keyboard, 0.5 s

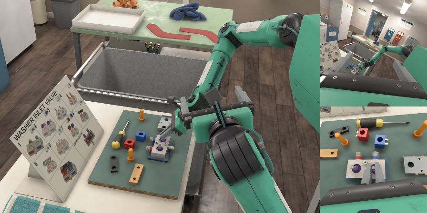R 47 954 1168, -63 77 3, 5 0 100, 9. L 127 433 662, -8 7 99, 97 -21 9, 110. Base. Camera 1028, 2 57 82, 100 -4 0

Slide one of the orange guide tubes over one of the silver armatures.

R> r3 z23
